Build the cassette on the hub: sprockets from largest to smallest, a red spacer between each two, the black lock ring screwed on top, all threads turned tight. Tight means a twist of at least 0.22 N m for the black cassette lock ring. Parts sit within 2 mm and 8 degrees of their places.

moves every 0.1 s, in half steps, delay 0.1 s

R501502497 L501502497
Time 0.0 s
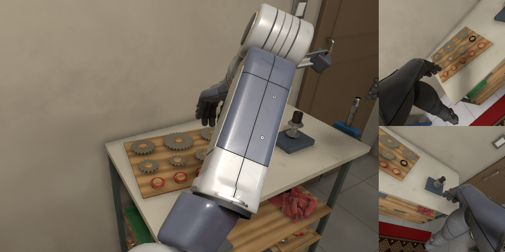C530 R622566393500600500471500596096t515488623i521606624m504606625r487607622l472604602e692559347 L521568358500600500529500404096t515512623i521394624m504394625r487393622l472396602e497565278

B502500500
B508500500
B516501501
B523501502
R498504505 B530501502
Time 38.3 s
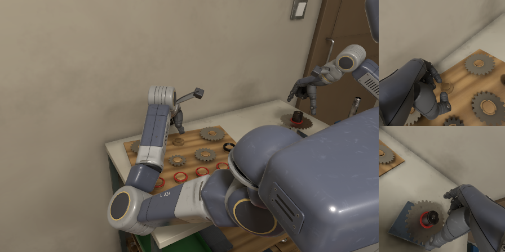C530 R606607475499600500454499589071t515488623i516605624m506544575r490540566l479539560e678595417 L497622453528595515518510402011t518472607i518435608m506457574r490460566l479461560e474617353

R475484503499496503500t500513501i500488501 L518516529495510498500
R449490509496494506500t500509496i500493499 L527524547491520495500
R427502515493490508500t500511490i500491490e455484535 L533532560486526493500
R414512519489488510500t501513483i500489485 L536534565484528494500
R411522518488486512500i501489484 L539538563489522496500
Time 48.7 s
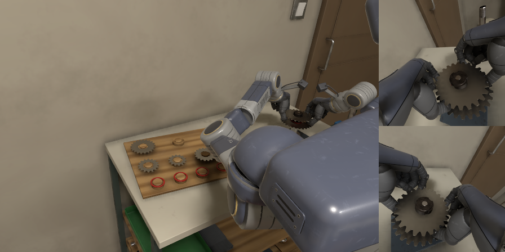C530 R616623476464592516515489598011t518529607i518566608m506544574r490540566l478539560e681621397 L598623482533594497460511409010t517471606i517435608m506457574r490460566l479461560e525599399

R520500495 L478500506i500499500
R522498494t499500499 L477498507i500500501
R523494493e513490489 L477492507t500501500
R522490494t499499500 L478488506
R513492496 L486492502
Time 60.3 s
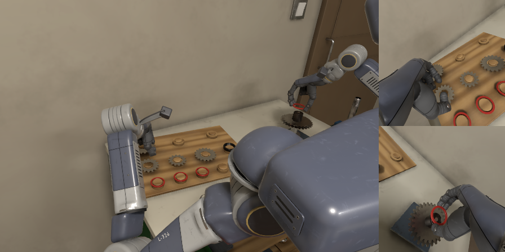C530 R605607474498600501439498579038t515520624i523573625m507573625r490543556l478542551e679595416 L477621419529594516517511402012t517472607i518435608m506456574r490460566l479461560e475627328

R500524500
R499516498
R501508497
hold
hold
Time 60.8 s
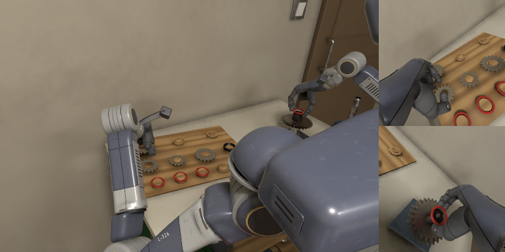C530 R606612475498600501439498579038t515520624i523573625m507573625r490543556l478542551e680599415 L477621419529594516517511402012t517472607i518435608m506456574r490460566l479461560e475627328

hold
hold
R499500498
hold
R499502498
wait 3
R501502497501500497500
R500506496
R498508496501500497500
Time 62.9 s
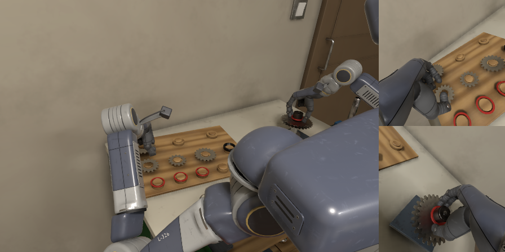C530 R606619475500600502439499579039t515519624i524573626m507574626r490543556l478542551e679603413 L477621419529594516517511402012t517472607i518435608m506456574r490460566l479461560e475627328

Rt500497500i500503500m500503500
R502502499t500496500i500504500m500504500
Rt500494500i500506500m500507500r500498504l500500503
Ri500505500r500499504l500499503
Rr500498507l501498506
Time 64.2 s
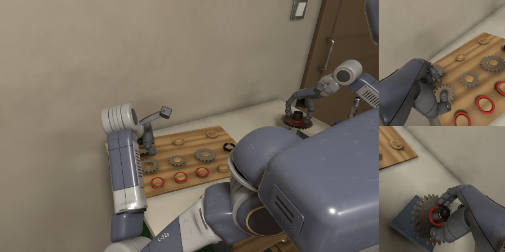C530 R606619475500600502439499579055t515512624i524581625m507582626r490541565l478540559e679603413 L477621419529594516517511402012t517472607i518435608m506456574r490460566l479461560e475627328

R501482497r500500501l501499501
R501468497e501472511
R501458497e500466513
R501458497e499470512
R499464498
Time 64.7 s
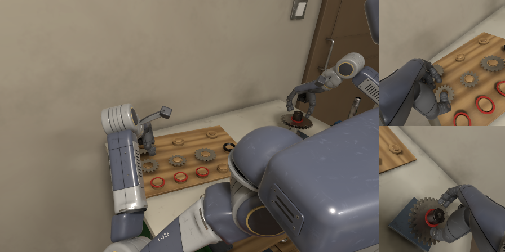C530 R606612475500600502439499580055t515512624i524581625m507582626r490540566l479539560e680598415 L477621419529594516517511402012t517472607i518435608m506456574r490460566l479461560e475627328

R500476500
R502486499
hold
R501500497
hold
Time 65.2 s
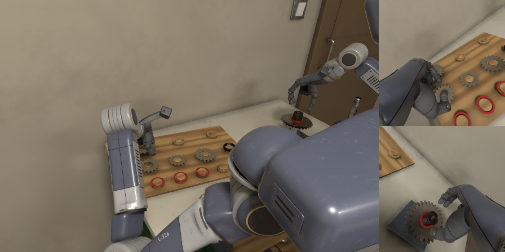C530 R606606475500600502439499579055t515512624i524581625m507582626r490540566l479539560e679594417 L477621419529594516517511402012t517472607i518435608m506456574r490460566l479461560e476627328

hold
B500500501
B500504509
B499510523
B499517539
B498523552
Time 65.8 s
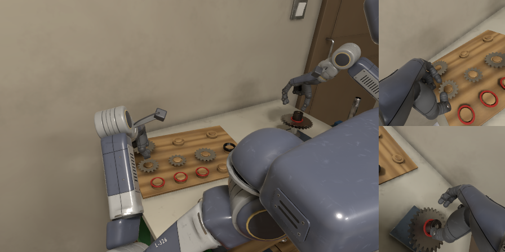C530 R597606475500600502436498577055t515512624i524581625m507582626r490540566l479539560e674594419 L470620413528594517522511403012t517472607i518435608m506456574r490460566l479461560e474627324

B498528561
B498530566
B497529566
B497526562
B498522553
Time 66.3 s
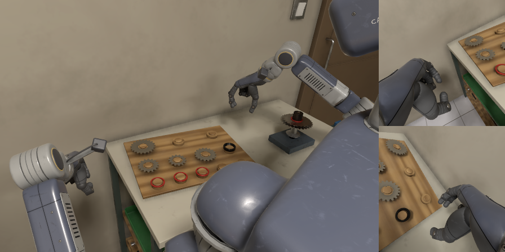C530 R546606465500600502419499559055t515512624i524581625m507582626r490540566l479539560e637594429 L438621375524594524545511411012t517472607i518435608m506456574r490460566l479461560e464627290

B499517540
B499511525
hold
hold
hold
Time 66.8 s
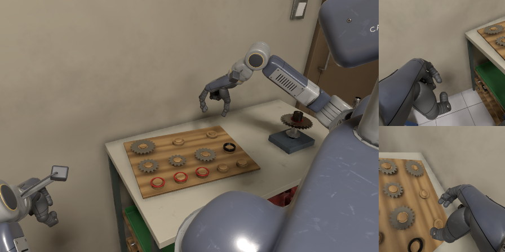C530 R525605456500600502413499550055t515512624i524581625m507582626r490540566l479539560e615594431 L427621355521594526554511416012t517472607i518435608m506456574r490460566l479461560e462627271

hold
hold
hold
hold
hold
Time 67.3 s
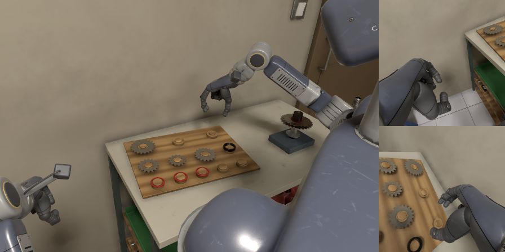C530 R526606457500600502413499550055t515512624i524581625m507582626r490540566l479539560e616594431 L428621356521594526554511416012t517472607i518435608m506456574r490460566l479461560e462627271

R500502500t500499500i500501500
R490506498t500491500i500509500m500509500
R476510496t500483500i500518500m500517500
R454520496500496500500t500481500i500519500m500518500
R433528494500494500500m500512499
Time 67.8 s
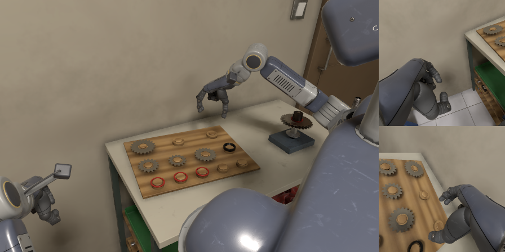C530 R522607457500600502413499550079t515500625i524595626m507594626r490540566l479539560e614594432 L428621356521594526554511416012t517472607i518435608m506456574r490460566l479461560e462627271

R418532495500492500500
R411536494500492500500e429498510
R408536493500492500500e427496506
R408536493501490502500e423500501
R408536493499490503500e421498498
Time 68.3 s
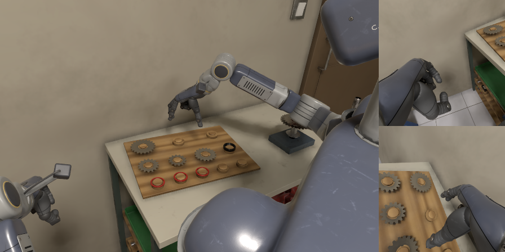C530 R498616455500600501410500543096t515491624i524603625m507602625r490540566l479539560e596594435 L428621356521594526554511416012t517472607i518435608m506456574r490460566l479461560e462627271

R408536493498492501500
R409536495500492500500
R411536494501490502500
R418538495501492502500
R431540495501494502500
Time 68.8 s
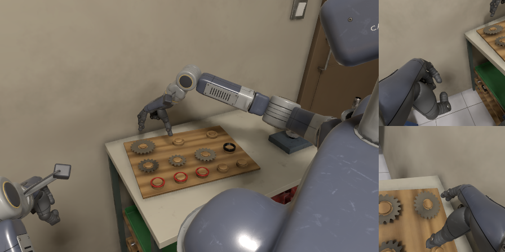C530 R472626454500600500406500534096t515491624i524603625m507602625r490540566l479539560e573594432 L428621356521594526554511416012t517472607i518435608m506456574r490460566l479461560e462627271

R454542497501496502500
R477542498
R491532500
R500520500
R504510500
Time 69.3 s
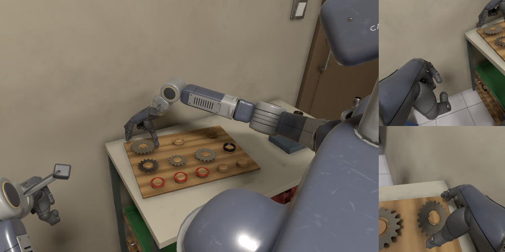C530 R463636454500600500405500532096t515491624i524603625m507602625r490540566l479539560e562597427 L428621356521594526554511416012t517472607i518435608m506456574r490460566l479461560e462627271

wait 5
R503500501
hold
hold
hold
R504506498
R504514498
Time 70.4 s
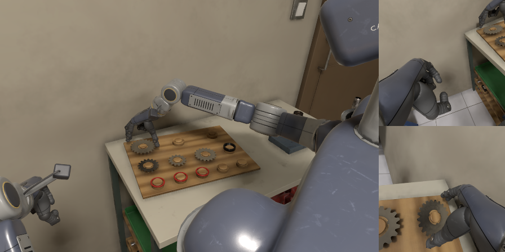C530 R463637454500600500405500532096t515491624i524603625m507602625r490540566l479539560e563598427 L428621356521594526554511416012t517472607i518435608m506456574r490460566l479461560e462627271

R504520498500502500500e500500500
R502520499
R503516501
R502512499
hold
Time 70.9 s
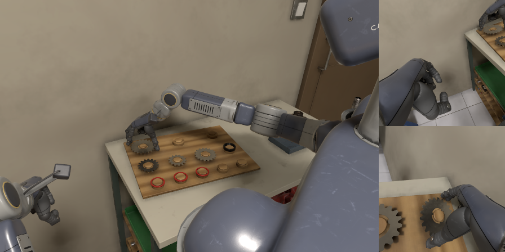C530 R463641454500600500406500533096t515491624i524603625m507602625r490540566l479539560e563599427 L428621356521594526554511416012t517472607i518435608m506456574r490460566l479461560e462627271

hold
hold
Rt500506500i500493500m500495500
Ri500490500
Rt500506500i500495499m500494500
Rt500505500i500497499m500495500
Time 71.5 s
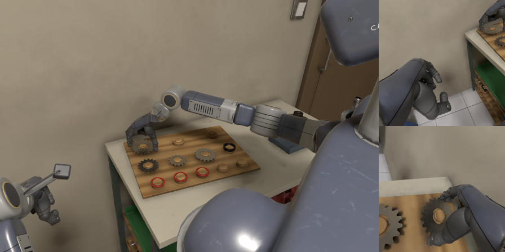C530 R463642454500600500406500533085t515496624i524595626m507598625r490540566l479539560e563599427 L428621356521594526554511416012t517472607i518435608m506456574r490460566l479461560e462627271

Rt500505501i500500501m500498500l500500499
Rt500510501i499495501m500496500r500500497l500500498
Rt501516501i499492501m500494500l501500497
Rt501516501i499491501m499493500r500500497
Rt501517501i500490501m499491500r500500497l501501497
Rr500500497
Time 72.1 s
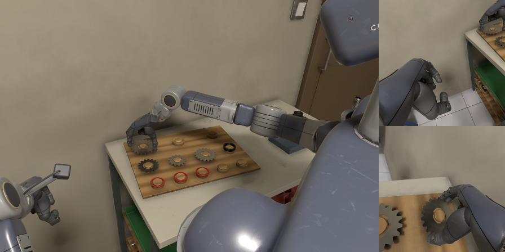C530 R463642454500600500406500533081t515499624i523595626m506595625r490540563l479539557e563599427 L428621356521594526554511416012t517472607i518435608m506456574r490460566l479461560e462627271

Rm500491500r500500497l500500498
Rr500500497l500500498
hold
R504498498t500517501m500492500r500501497l500501498
R502492499
R502482499
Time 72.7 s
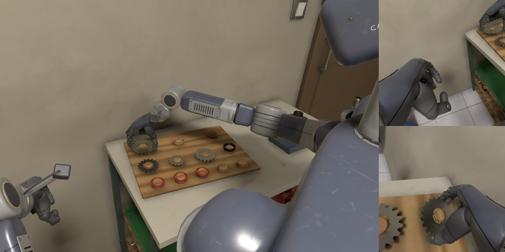C530 R463642454500600500406500533080t515499624i524594626m506595625r490541558l479540553e563599427 L428621356521594526554511416012t517472607i518435608m506456574r490460566l479461560e462627271

R502472499r499501498l500501498
R513458500500502500500
R530444503500504500500
R554446507498510501500r500502499l500501499
R581462512498518501500e568496525
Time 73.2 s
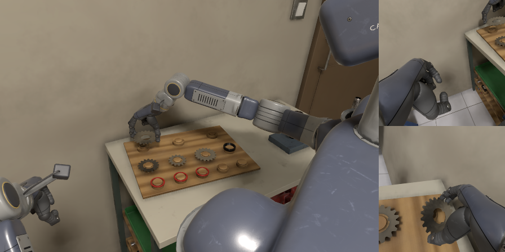C530 R467630454500600500406500535080t515499624i524594626m506595625r490542556l478541551e565596429 L428621356521594526554511416012t517472607i518435608m506456574r490460566l479461560e462627271

R597474513500524500500e583498525
R603480515500530500500e582500518
R603482515499534498500e579502511
R603482515499534498500e576502506
R604482514499534498500e572502501
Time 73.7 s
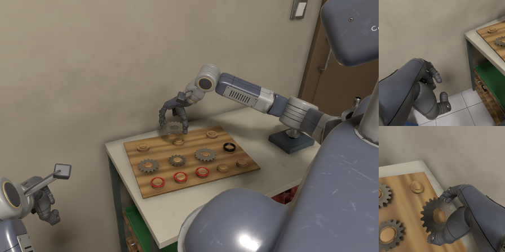C530 R493623458499600500419499559080t515499624i524594626m506595625r490543556l478542550e588596434 L428621356521594526554511416012t517472607i518435608m506456574r490460566l479461560e462627271

R604482514499534498500e570500498
R603482515499532498500e566498495
R603480515499532498500e565498491
R603480515499534498500e566496489
R602482513497534499500e562494486
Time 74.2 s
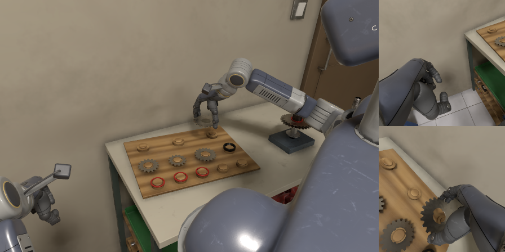C530 R522617463500600501442499581080t515499624i524594626m506595625r490543556l478542550e608597433 L428621356521594526554511416012t517472607i518435608m506456574r490460566l479461560e462627271

R602482513497534499500e557494484
R603480515499534498500e558494481
R603480515500532500500e554494479
R602480513500532500500e555492476
R602480513499534498500
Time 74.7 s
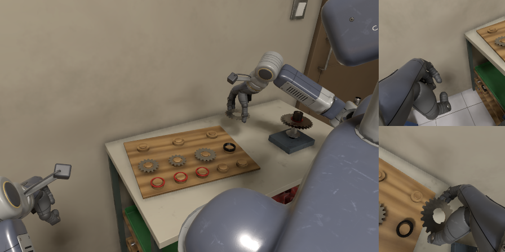C530 R550612467499600500471500596080t515499624i524594626m506595625r490543556l478542550e625596427 L428621356521594526554511416012t517472607i518435608m506456574r490460566l479461560e462627271

R600480514499534498500
R600482514499534498500
R603484515499532498500e544488472
R604486514501532497500e545486469
R604488514502534499500
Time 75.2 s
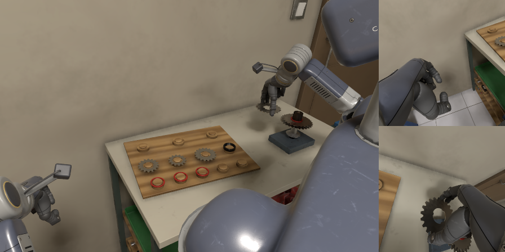C530 R578607471500600499503501600080t515499624i524594626m506595625r490543556l478542550e639595419 L428621356521594526554511416012t517472607i518435608m506456574r490460566l479461560e462627271

R599492512500530500500
R593496513499524498500
R579504511499518498500t501517501i498490501m500492500e526500472
R559516507500510500500e522506472
R537524504
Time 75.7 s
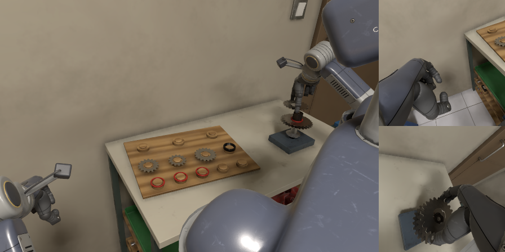C530 R603606475500600499526501597080t515499624i523594626m506595625r490543556l478542550e649595410 L428620356521594526554511416012t517472607i518435608m506456574r490460566l479461560e462627271

R516528501
R504524498
R501518497
R499512498
hold
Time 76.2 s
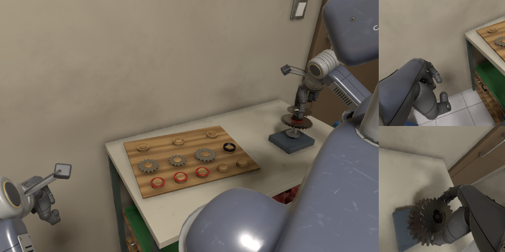C530 R606612475500600499526501596080t515499624i523594626m506594625r490543556l478542550e651600405 L428621356521594526554511416012t517472607i518435608m506456574r490460566l479461560e462627271

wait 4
R500500496
hold
hold
R499500498
hold
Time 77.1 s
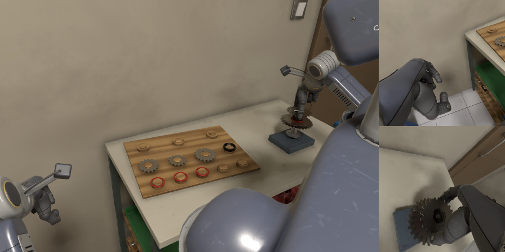C530 R606612475500600499526501596080t515499624i523594626m506594625r490543556l478542550e651600405 L428621356521594526554511416012t517472607i518435608m506456574r490460566l479461560e462627271

hold
R501502497t500517501i501490501
R501504497503500501500
hold
R501502497
hold
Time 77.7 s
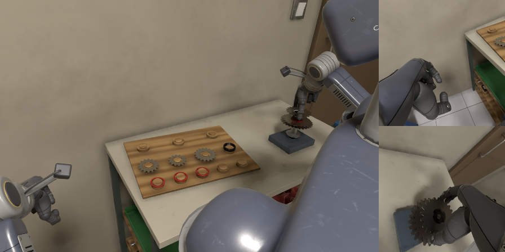C530 R606612475500600500526500596080t514499624i524594626m507594625r490543556l478542550e651601405 L428621356521594526554511416012t517472607i518435608m506456574r490460566l479461560e462627271

hold
R501500497500502500500
R503500496500504500500
hold
hold
R500502500
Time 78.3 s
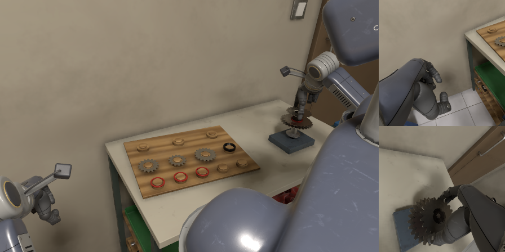C530 R606612475500600500528500596080t514499624i524594626m507594625r490543556l478542550e651601405 L428621356521594526554511416012t517472607i518435608m506456574r490460566l479461560e462627271

hold
R502504499
R501508497
R501510497
R501514497
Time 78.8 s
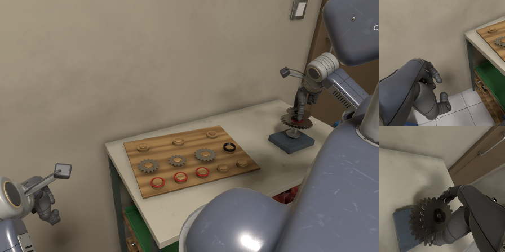C530 R606614475500600500528500596080t514499624i524594626m507594625r490543556l478542550e651602405 L428621356521594526554511416012t517472607i518435608m506456574r490460566l479461560e462627271

R501518497t502518501i498491501
R502522499
R502518499e501500497
R501514497t501513501i500493500m500495500
Rt500505500i500498500m500498500
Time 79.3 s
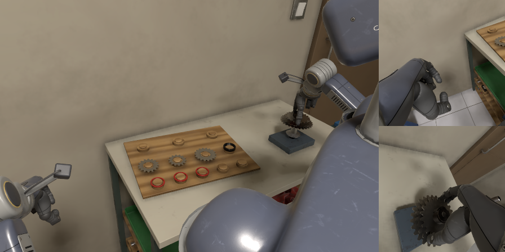C530 R606618475500600500528500596080t515498624i523594626m507594625r490543556l478542550e651604403 L428621356521594526554511416012t517472607i518435608m506456574r490460566l479461560e462627271

Rt499499500i500501500m500501500
Rt499498500i500502500m500502500
Rt500497500i500503500m500504500
Rt500495500i500505500m500506500r500499501l500500501
Rt500495500m500507500r500498504l500498504
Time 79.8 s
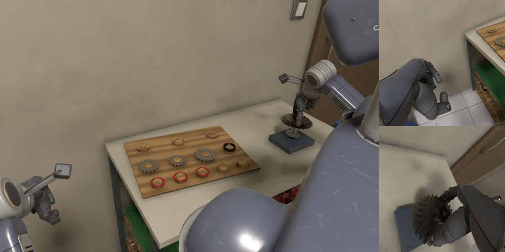C530 R606619475500600500528500596087t515495624i523597626m507597625r490543556l478542550e651604403 L428621356521594526554511416012t517472607i518435608m506456574r490460566l479461560e462627271

Ri500504500l501497504
Rt500499500i500503500r500498506l501499503
Rr500500504l501498503
Rr500500503l501498503
Rr500500502l501499503
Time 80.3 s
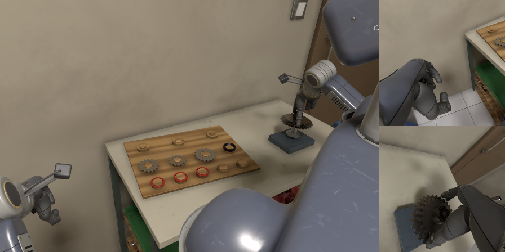C530 R606619475500600500528500596096t515491624i523602626m507603625r490541562l479539556e651604403 L428621356521594526554511416012t517472607i518435608m506456574r490460566l479461560e462627271

Rr500500502
Rr500500502
Rr500500502l500500501
R502500499t500497499i500505499m500503500l500500501
R502490499
R499478498l500501501
R499470498
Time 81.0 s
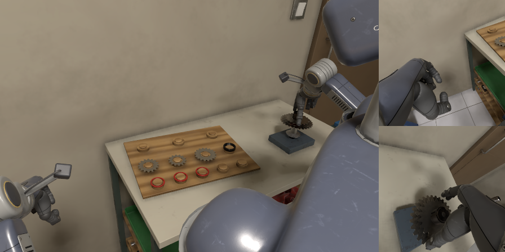C530 R606617475500600500528500596096t515489623i523605624m507606625r490541566l479538559e651604403 L428621356521594526554511416012t517472607i518435608m506456574r490460566l479461560e462627271

R501464497t501508501i500493501m500496500
R501460497502496499500t501509501i500491501m500488500
R501460497504492500500t500508501i500492501
R501468497507484501500t500506500i500494500m500495500e512488492
R502476499512474503500t500503500i500498500e516498479
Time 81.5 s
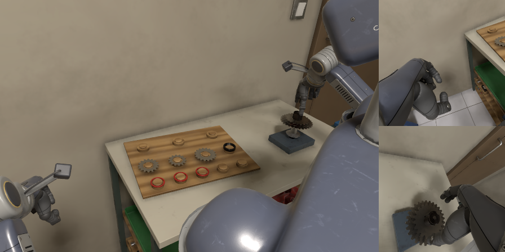C530 R606607475500600503524497597084t515497624i523597625m507595625r490541566l479539559e651599406 L428621356521594526554511416012t517472607i518435608m506456574r490460566l479461560e462627271

R501482506514470502500t500509501i500495501m500497500l500500499e512510479
R500490513514470502500t500502500i500498500l501500500e507518481
R498498519515470504500t500508501i500496501l500500499
R496502520515470504500t500498500i501500500l500500501
R498500519514470502500
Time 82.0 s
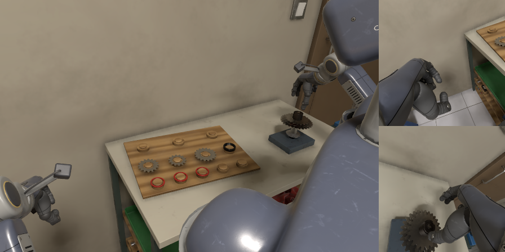C530 R605603479495599515496485599072t515505625i523591626m507592625r490541566l479539559e654602400 L428621356521594526554511416012t517472607i518435608m506456574r490460566l479461560e462627271

R498500519514470502500i500501499e490532494
R496502520515470504500e479540499
R497504521515470504500e482532500
R499502521514470502500
R498502519514470502500
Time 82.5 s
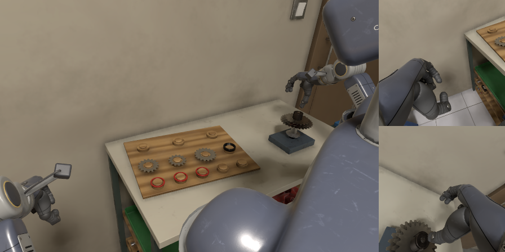C530 R604603486487596526468471590075t515502625i524592625m507592625r490541566l479539560e651611398 L428621356521594526554511416012t517472607i518435608m506456574r490460566l479461560e462627271

R498502519514470502500
R499502521514472502500
R498502519510482502500
R498502514504490500500
R498500505
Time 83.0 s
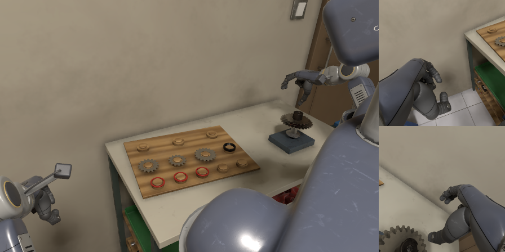C530 R603603492479592532449461577075t515502625i523592625m507592625r490541566l479539560e648614399 L428621356521594526554511416012t517472607i518435608m506456574r490460566l479461560e462627271

hold
R501500497
hold
hold
R501510497
R501518497
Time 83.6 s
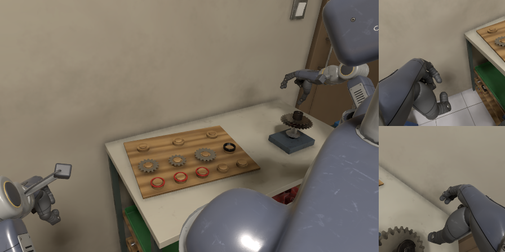C530 R603603492479592532449461577075t515502625i523592625m507592625r490541566l479539560e648614400 L428621356521594526554511416012t517472607i518435608m506456574r490460566l479461560e462627271

R499526498
R499528498
R501526497
R501520497
R501516497
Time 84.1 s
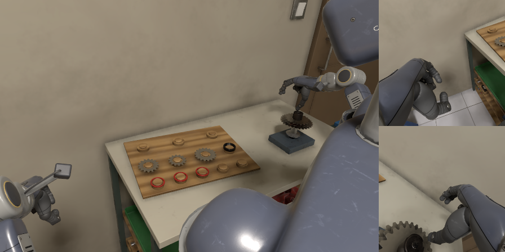C530 R603610492479592532449461577075t515502625i523592625m507592625r490541566l479539560e646618397 L428621356521594526554511416012t517472607i518435608m506456574r490460566l479461560e462627271

R501514497e502500495
R501512497
R502512499
R500512500
hold
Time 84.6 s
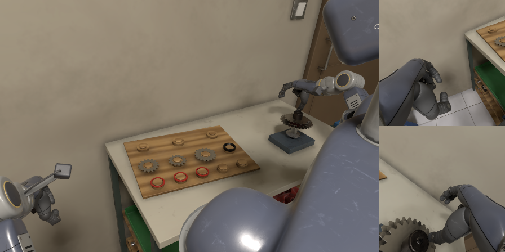C530 R603613492479592532449461577075t515502625i523592625m507592625r490541566l479539560e646620396 L428621356521594526554511416012t517472607i518435608m506456574r490460566l479461560e462627271

R499494498
R501480497t500499499
R501462497
R499454498
R499462498
